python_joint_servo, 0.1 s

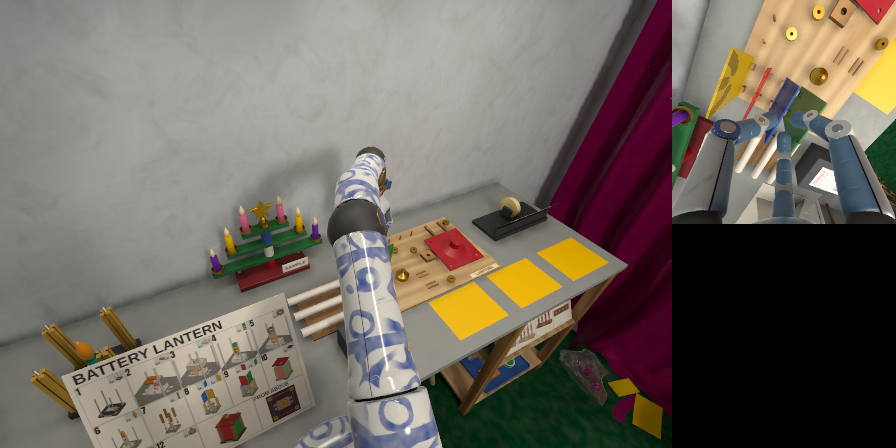R joints 15 64 -32 48 24 68 143, 629 -321 200, 3 -14 -99, -100 0 -3, 18, tips 0 -17 146, 15 9 147, -15 9 146. Torso joints 581. Base. Camera 16 113 858, 68 -34 -65, -45 -89 0
arm.servo_j([0.254, 1.115, -0.565, 0.837, 0.425, 1.187, 2.499])
arm.gripper.move(0.018)
arm.move_thumb(0.000, -0.017, 0.146)
arm.move_index(0.015, 0.009, 0.147)
arm.move_middle(-0.015, 0.009, 0.146)
torso.move(0.581)
base.move(0.000, 0.000, 0.000)

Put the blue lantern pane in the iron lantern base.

arm.servo_j([0.250, 1.124, -0.562, 0.852, 0.428, 1.164, 2.498])
arm.gripper.move(0.019)
arm.move_thumb(0.000, -0.017, 0.147)
arm.move_middle(-0.015, 0.009, 0.147)
